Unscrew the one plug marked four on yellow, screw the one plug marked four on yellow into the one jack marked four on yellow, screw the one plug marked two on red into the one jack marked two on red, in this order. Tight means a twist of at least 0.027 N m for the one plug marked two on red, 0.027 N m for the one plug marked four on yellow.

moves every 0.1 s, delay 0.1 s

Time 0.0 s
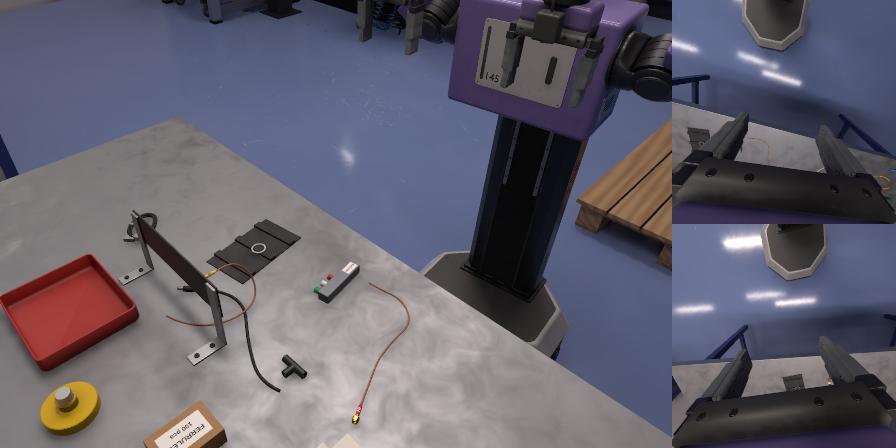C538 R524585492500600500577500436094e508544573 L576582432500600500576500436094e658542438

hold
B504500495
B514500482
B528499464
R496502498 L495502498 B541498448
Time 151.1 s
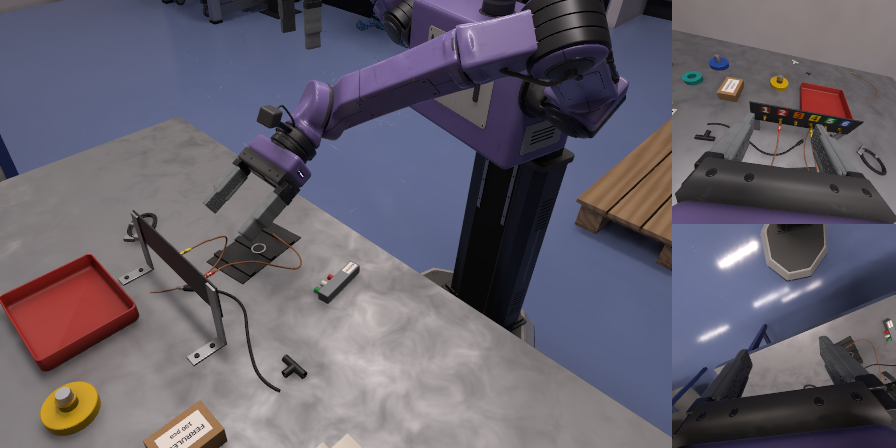C538 R483585502500600500550500413094e495544584 L462609399437550441431499573079e572548409

L514455512e520482506
L510467509e514488505
L506481505
L503491503
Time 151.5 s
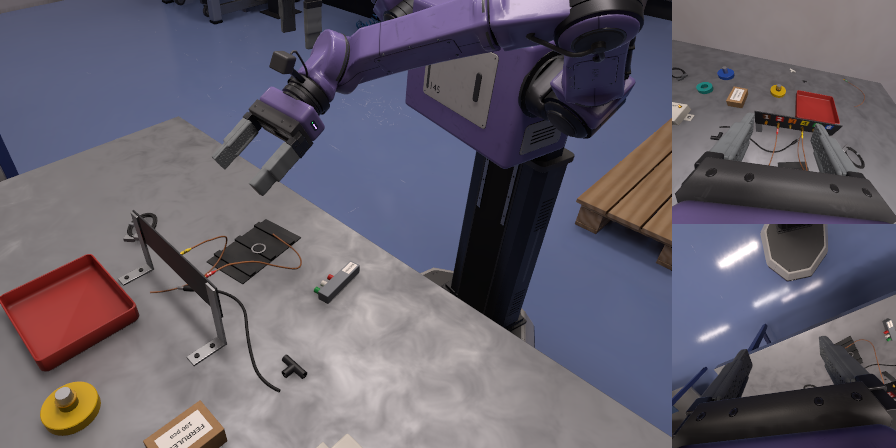C538 R483585502500600500550500413094e495544584 L467596403437550441431499573079e577543410

hold
hold
hold
hold
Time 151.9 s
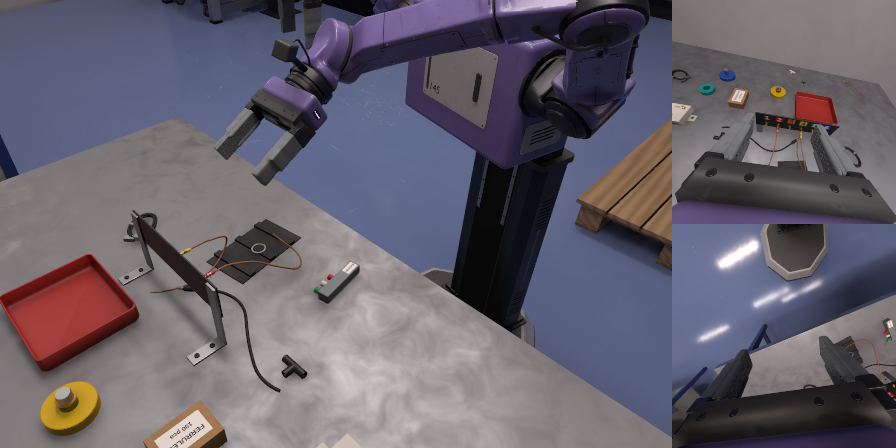C538 R483585502500600500550500413094e495544584 L467594403437550441431499573079e578543411

hold
hold
hold
hold
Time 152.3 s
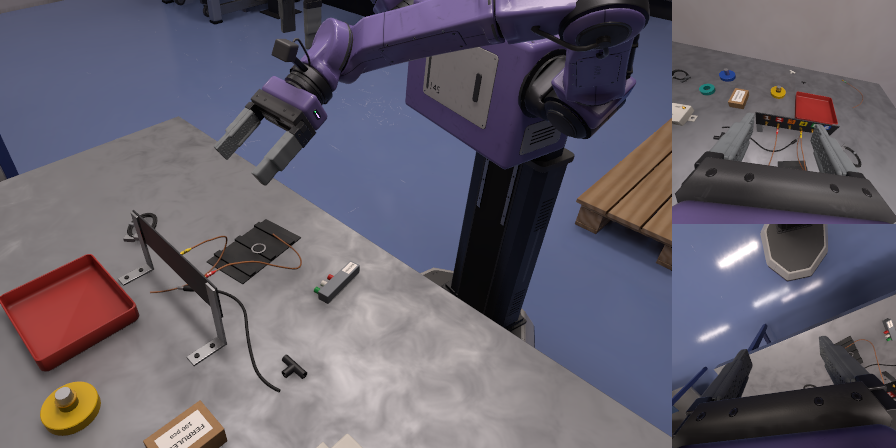C538 R483585502500600500550500413094e495544584 L467594403437550441431499573079e578543411

hold
hold
hold
hold
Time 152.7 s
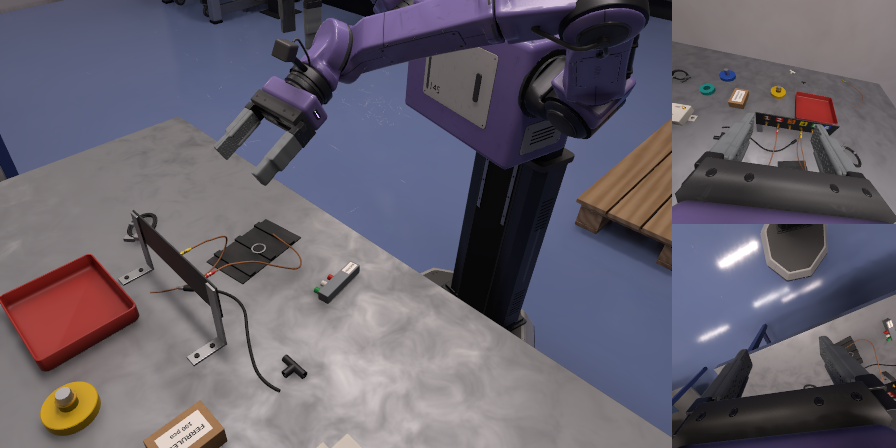C538 R483585502500600500550500413094e495544584 L467594403437550441431500572079e578543411

done
